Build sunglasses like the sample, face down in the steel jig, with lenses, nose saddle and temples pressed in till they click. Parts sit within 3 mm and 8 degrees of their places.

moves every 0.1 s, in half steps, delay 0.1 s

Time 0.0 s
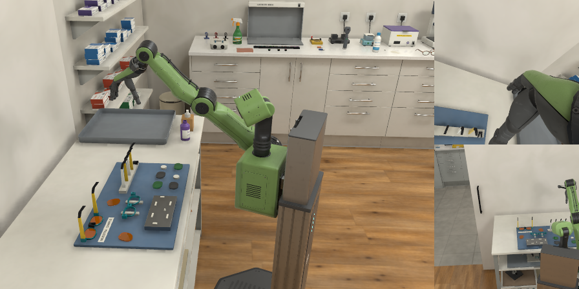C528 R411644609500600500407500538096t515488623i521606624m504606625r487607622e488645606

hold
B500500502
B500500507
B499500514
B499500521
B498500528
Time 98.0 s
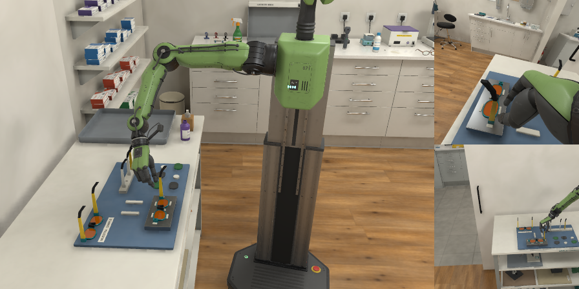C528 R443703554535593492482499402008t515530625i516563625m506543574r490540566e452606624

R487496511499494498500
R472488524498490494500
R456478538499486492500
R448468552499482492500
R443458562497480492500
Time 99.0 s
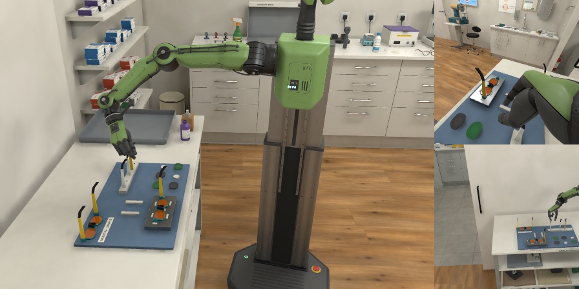C528 R420686579542591499505497400008t515530625i516563625m506543574r490540566e452606624

R437490583503504520500
R444506584503508522500
R459522584505510520500
R475530576505510515500
R488530559504508511500
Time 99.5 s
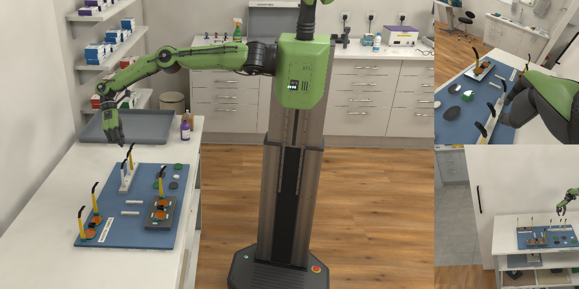C528 R405687601526596500499500400008t515530625i516563625m506543574r490540566e453610629

R495522542
R499512522501502504500
R500504506
hold
hold
R502504499
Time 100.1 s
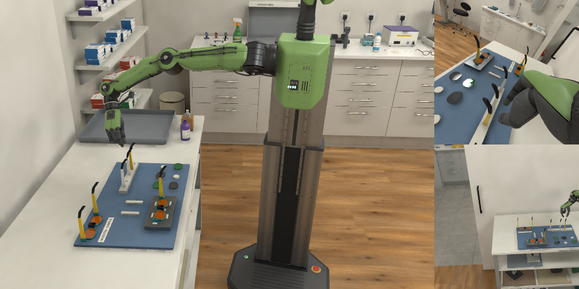C528 R404691609522597500496501400008t515530625i516563625m506543574r490540566e455613634

R502516499e500516500
R500532500e500532500
R498546501e500544500
R498554501e501546502
R500554500e501546502
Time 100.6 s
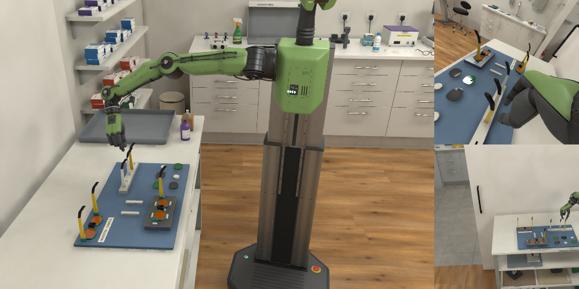C528 R404698609522598500496501400008t515530625i516563625m506543574r490540566e455619634

R499544498e500544500
R499530498e499540496
R497514499e499522496
hold
hold
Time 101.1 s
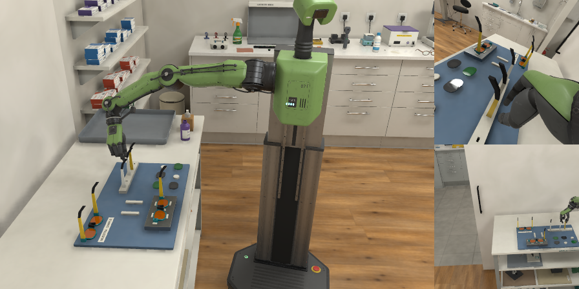C528 R404708609522597500496501400008t515530625i516563625m506543574r490540566e455630634

hold
R503500501
hold
R509504501499500496500
R517506501499500492500
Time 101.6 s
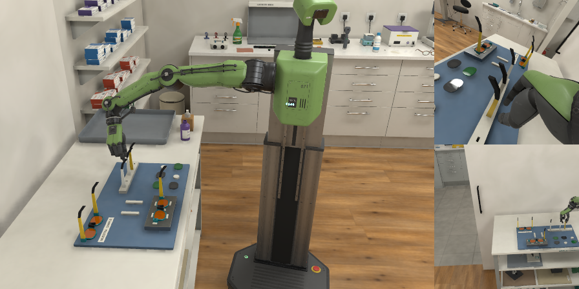C528 R404708609522597500496501400008t515530625i516563625m506543574r490540566e455630634

R522506501499500492500
R521506499499498492500
R516506499498498494500
R513504500499500496500
R509502501499500496500
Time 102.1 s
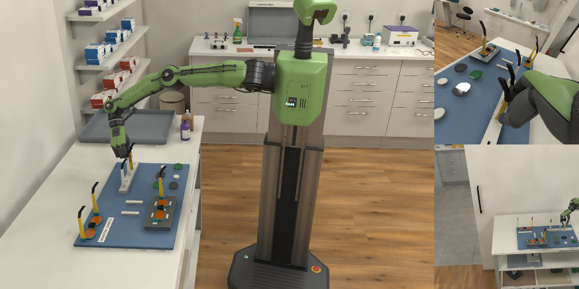C528 R409710609529596499497500400008t515530625i516563625m506543574r490540566e455631635

hold
R502500499
Rt500504500i500498500
Rt500506500i500496500
hold
Rt500505500i500496500
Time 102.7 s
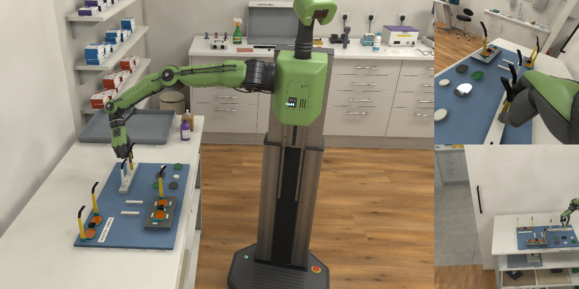C528 R410710609530595499497500400004t515533625i516562625m506543574r490540566e455631635

Rt500505500i500496500
Rt500505500i500496500
Rt500505500i500495500
Rt500503499i500498499
Rt501508497i501492497m500500498r500500499
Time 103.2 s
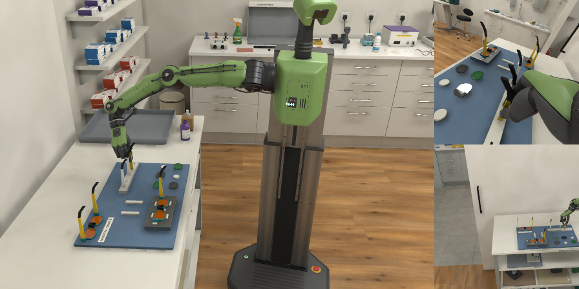C528 R410710609530595499497500400000t515539625i516557626m506543574r490540566e455631635

Rt501513495i502488495m500500497r500500497
Rt502514494i503486494
Rt502514495i503486495m500500497r500500497
Rm500500497r500500497
Rm500500497
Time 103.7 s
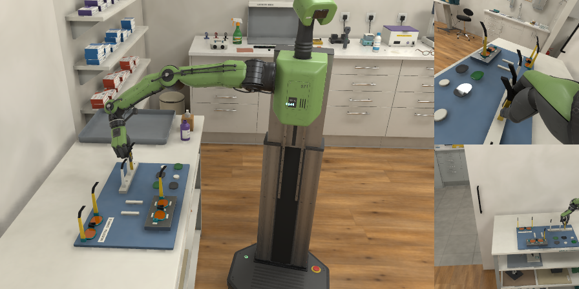C528 R410710609530595499497500400000t515540624i517556625m506544571r490540563e455631635

Rm500500497r500500497
hold
R500494500m500500497r500501497
R497486499499500498500
R497478499501500496500m500500497r500501498
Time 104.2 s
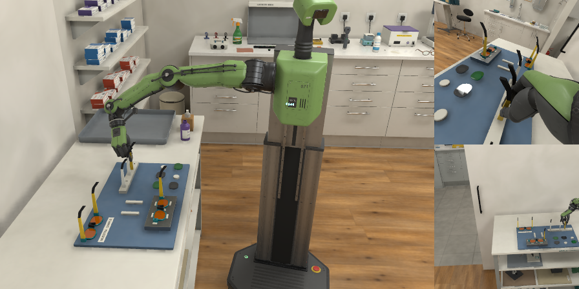C528 R410709609531595499497499400000t515540624i518556625m506544566r490541558e455631635

R496474499501500496500
R486470496500502500500m500501498r500501499
R475466487501504504500
R466454474502504506500
R462442458502502506500
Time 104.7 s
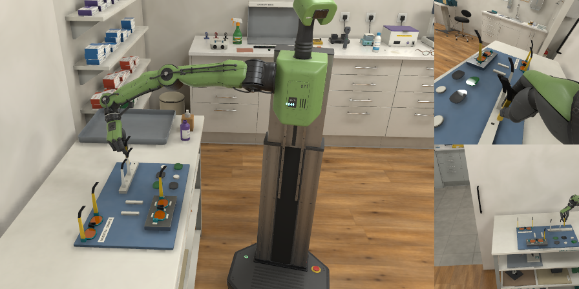C528 R406701608531595499495500400000t515540624i518556625m506545563r490542557e454629633

R481440439500498500500
R503444423496494493500
R528456421495490485500
R551466426496486476500
R565480436500486470500
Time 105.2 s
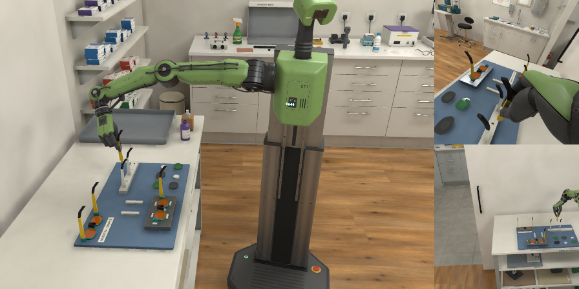C528 R406687589537593499500498400000t515540624i518556625m506545563r490542557e452623623

R572492444502488468500t503514495r500501499
R565498436502492476500
R555500418502496487500
R544504407503502495500
R539510402501506504500
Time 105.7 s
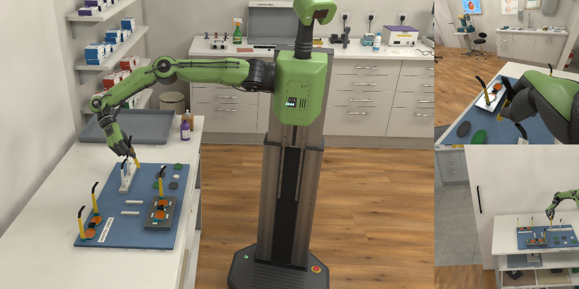C528 R423685570555583504508499400000t516540624i518556625m506545563r490543556e451617618

R537512403501508508500
R539512404499510511500
R542510406498512513500
R544508405497514516500
R548506405495516516500
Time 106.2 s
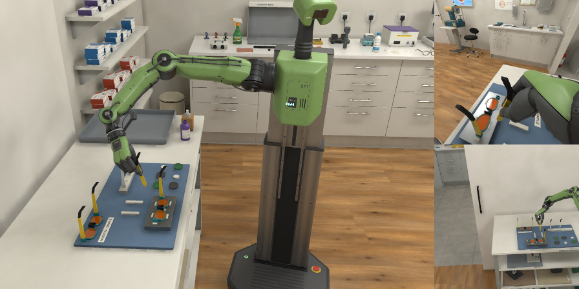C528 R434688544548587501500501400000t516541624i518556625m506545563r490543556e452610611

R551502409494518519500
R550498422494516519500
R545494434493514517500
R536492452494512515500
R527494468497510510500
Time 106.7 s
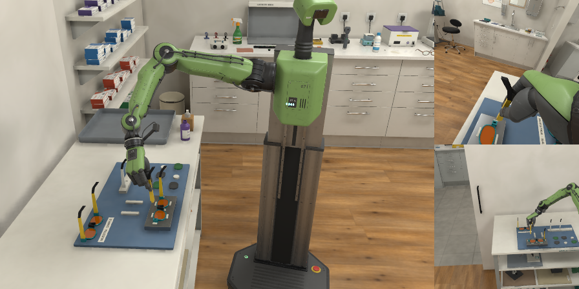C528 R446688523534594492487496401000t516541624i518556625m506545563r490543556e453602605

R514496485497506505500
hold
hold
Rt504514495
R500508500e500508500
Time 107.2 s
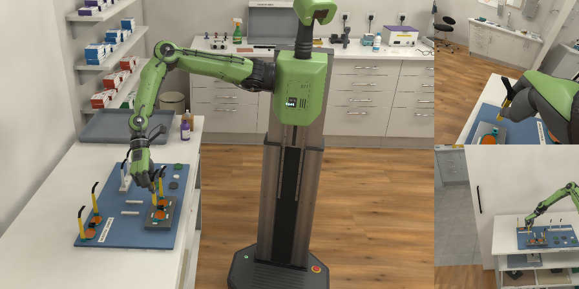C528 R448688520530595489484494401000t516541624i518556625m506545563r490543556e454599603

R502524499e500524500
R502540499e500538500
R499548498e500546500
R497548499e500546500
R499540498e500542500
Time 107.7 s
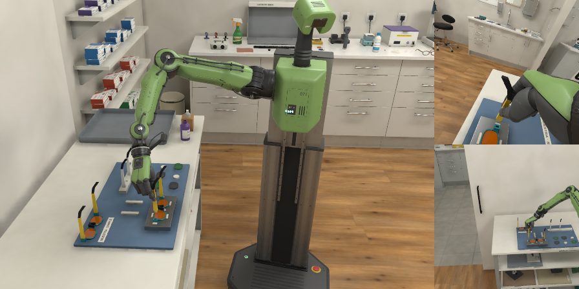C528 R449697520530595489484494402000t517540624i518556625m506545563r490543556e454607603

R502524499e500528500
hold
hold
R500500500501498502500
R498500501501496502500
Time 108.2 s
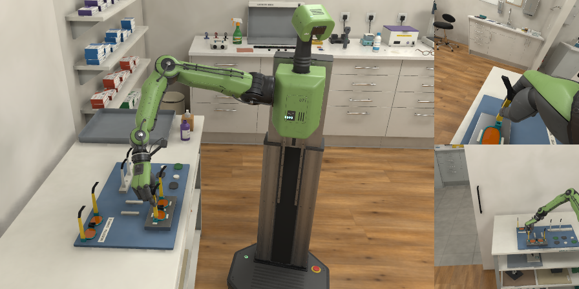C528 R449701520530595489484494401000t517540624i518556625m506545563r490543556e454613603

R496500501503496501500
R498500501503496501500
hold
R499500498501498502500
hold
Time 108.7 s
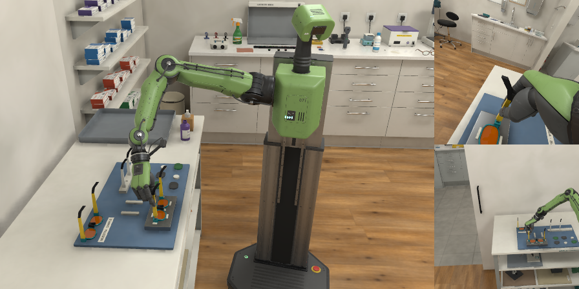C528 R448701520529595492487495401000t517540624i518556625m506545563r490543556e454612602

R500500500
hold
R500508500e501510502
R500518500e501520502
R500522500e500524500
R499512498e500514500
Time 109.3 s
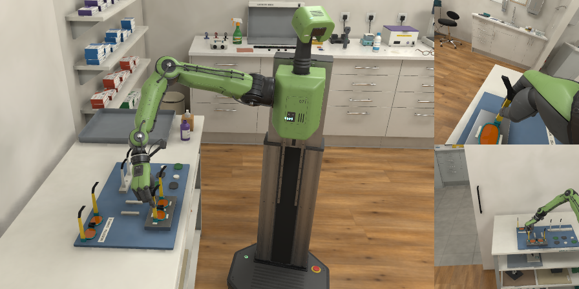C528 R448703520529595492488495401000t517540624i518556625m506545563r490543556e454614602

hold
hold
R503500501
R503504501t504523490i503476489r500499501
R501506502t506535481i506465479m500500501
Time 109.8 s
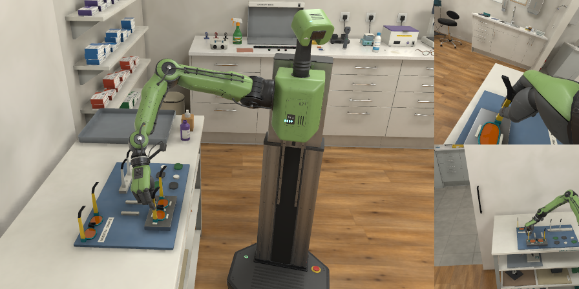C528 R448704520529595492488495401000t517540624i518556625m506545563r490543556e454616602

R501508502501500502500t506538477i507463476m500501500
R501512504t506539477
R501516504501502504500m500500499r500501499
R501518504t506537478
R500520506503500501500
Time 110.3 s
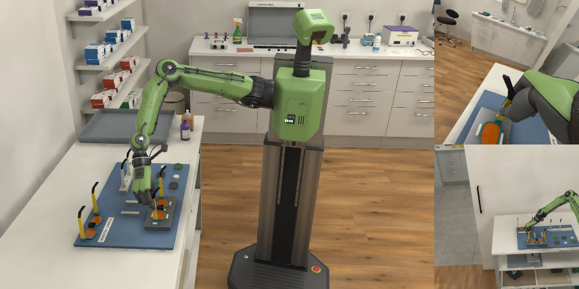C528 R448705520527596491487495401000t517542624i516555625m506545563r490543556e454616601

hold
R500518506t504537478
R499512504501500497500
R499506503501500496500
R498502501501500496500
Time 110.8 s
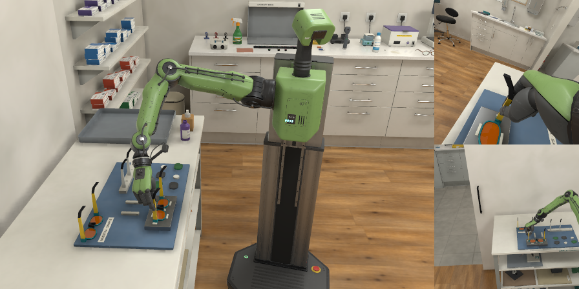C528 R448705520526596492487495401000t517542624i516556625m506545563r490543556e454616601

R500498500
R500498500
R500498500500500500500
hold
hold
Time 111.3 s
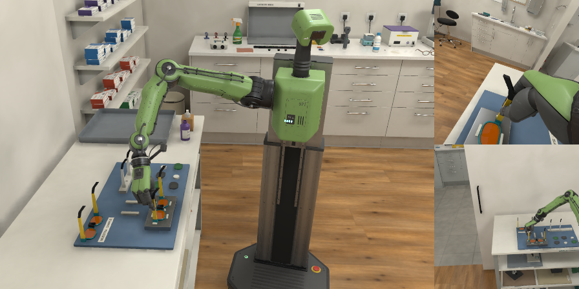C528 R448705520528596491487495401000t516542624i516556625m506545563r490543556e454616602

Rt502521491i504479491
Rt501500500i500499500
Rt500499500i500502500
Rt500498500i500503500
Rt500497499i500503499
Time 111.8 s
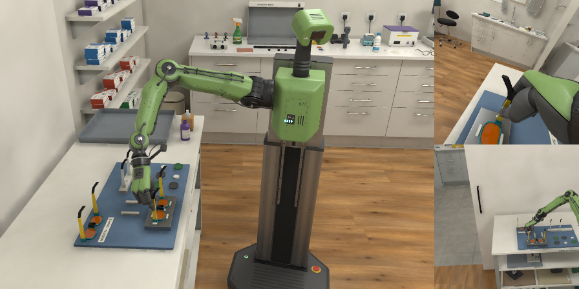C528 R448705520528596491487495401000t516539624i516558626m506545563r490543556e454616602

Rt500492500i499506500m500500502r500499502
Rt499492500m500497504r500499505
Ri499503500m500500505r500499506
Rm500500504r500499505
Rm500499504r500499505
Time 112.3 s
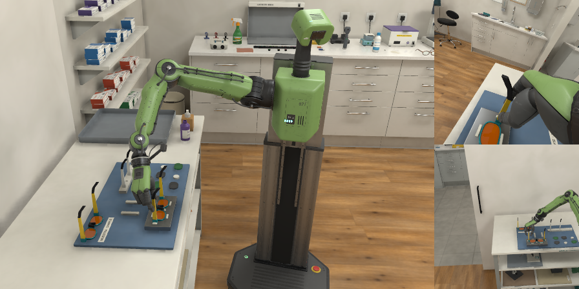C528 R448705520528596492487495401008t515531624i515564625m507543567r490542561e454616602

R496498501m500500506r500498504
R489496499r500499503
R481492500
R473490501501500502500m500500502r500500501
R475492500
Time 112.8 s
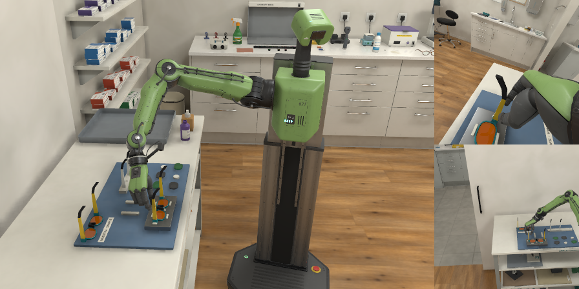C528 R445704520528596492487495401008t515531624i515564625m507544573r490540565e454616602

R487496500501500502500
hold
hold
R488486502499496498500t500494500i500505500
R473470507501492496500
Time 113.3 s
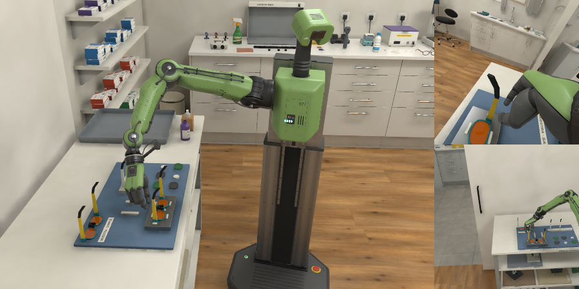C528 R442703520527596492488495401008t515531624i515564625m507543574r490540566e454616601

R461454515500486494500
R455442524500484494500
R455436528500484494500
R460438531501484496500
R471450527501486497500
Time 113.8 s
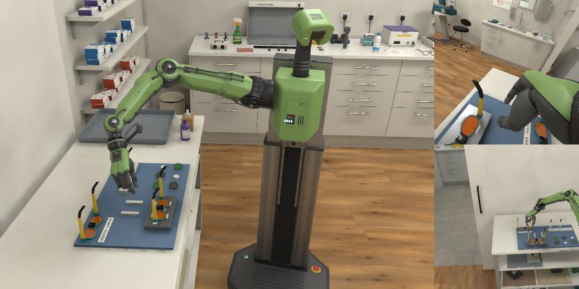C528 R431688526533594496500495400016t515525624i515569625m507543574r490540566e455615602

R481464519501492497500
R491482511501496497500
hold
R500500500
hold
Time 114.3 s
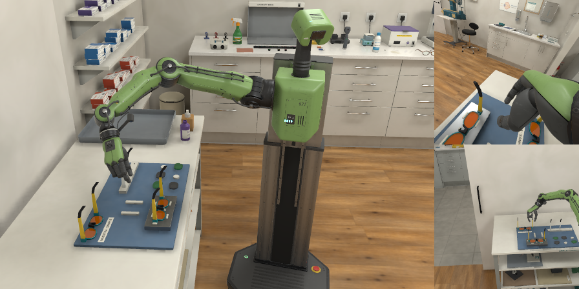C528 R427682530535594498506496400016t515525624i515569625m507543574r490540566e455614602

hold
hold
hold
hold
hold
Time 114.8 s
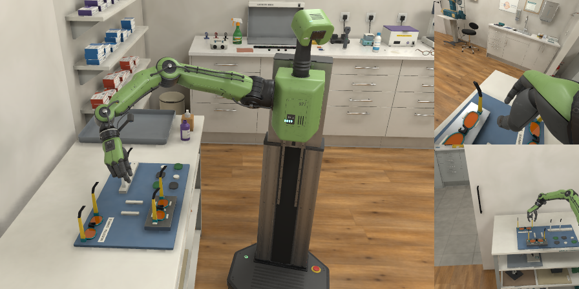C528 R427682530535594498506496400016t515525624i515569625m507543574r490540566e455614601

hold
